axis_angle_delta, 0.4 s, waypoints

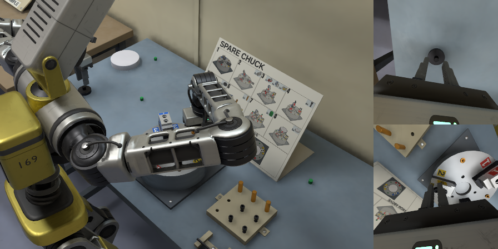R 398 -144 142, 0 -1 -100, -94 35 0, 10. L 272 455 58, 0 0 -100, 16 -99 0, 34. Base. Camera -145 -853 1032, 41 61 -68, 82 -57 -1

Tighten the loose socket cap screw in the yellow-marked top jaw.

right position: 0.7 0.2 0.0; rotation: 0.00 0.00 1.00 43.4; gripper: 2.5
left position: 0.0 0.0 0.0
base: 0.0 0.0 0.0
